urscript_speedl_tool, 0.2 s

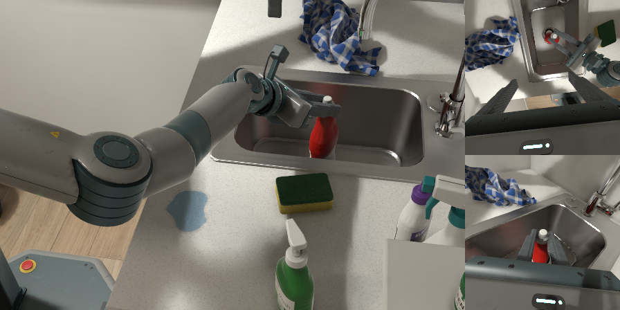R 168 796 952, 69 53 49, 58 0 -81, 30. L 71 584 1038, 0 100 0, -18 0 -98, 128. Camera 1001, -2 70 72, 100 3 0

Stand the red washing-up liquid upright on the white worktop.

speedl(in_tool([0.091, 0.025, -0.068, 0.04, -0.02, -0.02]), a=5) # right
rq_move(204) # right
speedl(in_tool([0.000, 0.000, 0.000, 0.00, 0.00, 0.00]), a=5) # left
rq_move(0) # left
